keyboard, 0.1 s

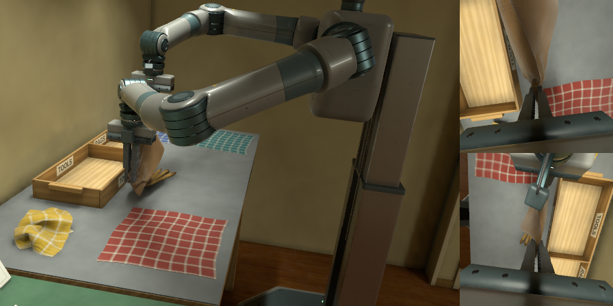R -217 407 1339, 0 100 0, -99 0 14, 7. L -241 522 1161, 0 100 0, 99 0 -14, 8. Base. Camera 604, 3 34 94, 99 -10 0

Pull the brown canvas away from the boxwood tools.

R> x3 L> x2
